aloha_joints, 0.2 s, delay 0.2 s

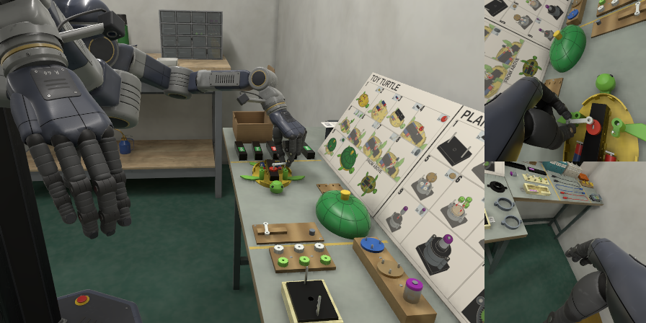R joints -31 81 55 105 -65 -97 -35, 494 -316 245, 0 0 -100, 89 -45 0, 96, tips 15 -12 123, 21 106 124, 4 106 125, -13 107 122, -28 104 102. L joints 62 67 -75 74 82 -60 -27, 584 327 52, 3 -5 -100, -86 51 -5, 0, tips 15 -37 124, 16 -58 125, 6 -44 69, -10 -41 61, -21 -40 55. Torso joints 495. Camera 755 -599 436, -28 88 -38, 95 32 3
[1.080, 1.166, -1.316, 1.283, 1.427, -1.054, -0.472, 0.00, 0.015, -0.037, 0.124, 0.016, -0.058, 0.125, 0.006, -0.044, 0.069, -0.010, -0.041, 0.061, -0.021, -0.040, 0.055, -0.549, 1.413, 0.960, 1.839, -1.133, -1.690, -0.604, 1.00, 0.015, -0.012, 0.123, 0.021, 0.106, 0.124, 0.004, 0.106, 0.125, -0.013, 0.107, 0.122, -0.028, 0.104, 0.102, 0.495]

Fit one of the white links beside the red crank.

[1.076, 1.166, -1.317, 1.285, 1.423, -1.053, -0.465, 0.00, 0.016, -0.042, 0.123, 0.017, -0.053, 0.124, 0.006, -0.044, 0.069, -0.010, -0.041, 0.062, -0.021, -0.040, 0.055, -0.549, 1.413, 0.960, 1.839, -1.133, -1.690, -0.604, 1.00, 0.015, -0.012, 0.123, 0.021, 0.106, 0.124, 0.004, 0.106, 0.125, -0.013, 0.107, 0.122, -0.028, 0.104, 0.102, 0.495]
